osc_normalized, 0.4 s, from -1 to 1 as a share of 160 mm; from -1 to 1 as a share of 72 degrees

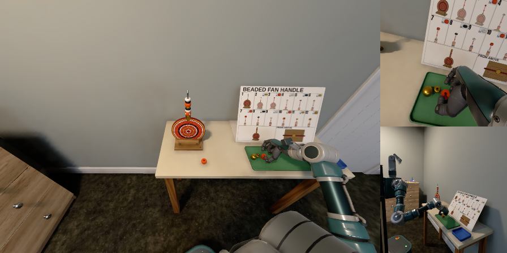R 318 -521 28, 24 34 -91, 82 -58 0, 20, tips 17 22 107, 17 70 108, 7 44 65, -10 43 57, -22 42 51. Base. Head -25 42. Camera 125 -40 555, 67 -31 -67, -42 -91 0

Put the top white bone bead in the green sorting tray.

[0.285, 0.308, 0.342, 0.000, 0.000, 0.026, 0.56, 0.000, 0.006, -0.001, 0.000, 0.000, 0.000, 0.000, -0.001, 0.028, 0.001, -0.016, 0.030, 0.003, -0.010, 0.029, 0.000, 0.000, 0.000, 0.000, 0.000]
